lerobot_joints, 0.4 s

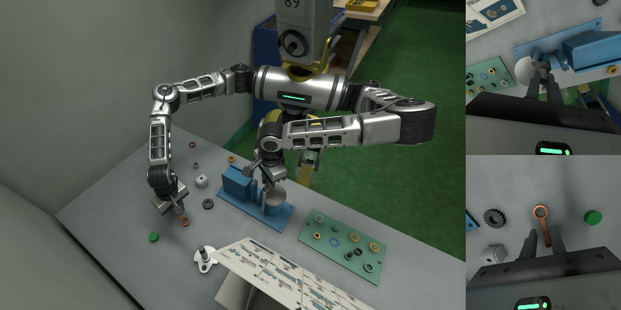R joints 97 42 -113 74 -80 74 -39, 535 -286 57, 0 0 -100, 93 -36 0, 26. L joints 116 12 -108 100 -67 75 38, 382 -6 165, 0 0 -100, -67 -74 0, 14. Torso joints 348. Base. Camera 786 74 764, -60 -29 -75, -38 92 -5
{"right_j1.pos": 96.8, "right_j2.pos": 42.0, "right_j3.pos": -112.7, "right_j4.pos": 74.2, "right_j5.pos": -79.9, "right_j6.pos": 73.8, "right_j7.pos": -39.3, "right_grip.pos": 23, "left_j1.pos": 115.6, "left_j2.pos": 12.1, "left_j3.pos": -108.3, "left_j4.pos": 100.1, "left_j5.pos": -66.6, "left_j6.pos": 74.7, "left_j7.pos": 38.4, "left_grip.pos": 13, "t1.pos": 347.9, "forward.pos": 0.0, "left.pos": 0.0, "turn_left.pos": 0.0}

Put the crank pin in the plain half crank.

{"right_j1.pos": 96.8, "right_j2.pos": 42.0, "right_j3.pos": -112.7, "right_j4.pos": 74.3, "right_j5.pos": -79.9, "right_j6.pos": 73.8, "right_j7.pos": -39.3, "right_grip.pos": 23, "left_j1.pos": 114.2, "left_j2.pos": 11.8, "left_j3.pos": -109.6, "left_j4.pos": 100.6, "left_j5.pos": -68.4, "left_j6.pos": 73.0, "left_j7.pos": 39.3, "left_grip.pos": 0, "t1.pos": 347.9, "forward.pos": -0.2, "left.pos": 0.0, "turn_left.pos": 0.0}
